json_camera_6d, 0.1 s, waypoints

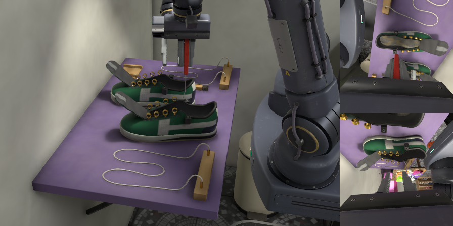R 6 -142 1065, -1 99 -15, 100 1 -1, 30. L 42 -135 1016, 0 81 59, -100 -1 1, 11. Base. Camera 645, 0 -84 -54
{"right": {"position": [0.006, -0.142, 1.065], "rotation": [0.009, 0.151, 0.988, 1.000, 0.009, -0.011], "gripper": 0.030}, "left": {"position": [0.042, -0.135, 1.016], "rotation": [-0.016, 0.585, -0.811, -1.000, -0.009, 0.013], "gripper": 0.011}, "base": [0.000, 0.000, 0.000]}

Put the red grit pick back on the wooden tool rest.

{"right": {"position": [-0.004, -0.154, 1.048], "rotation": [0.013, 0.187, 0.982, 1.000, 0.005, -0.014], "gripper": 0.030}, "left": {"position": [0.027, -0.140, 1.006], "rotation": [-0.014, 0.734, -0.679, -1.000, -0.009, 0.011], "gripper": 0.000}, "base": [0.000, -0.001, 0.000]}
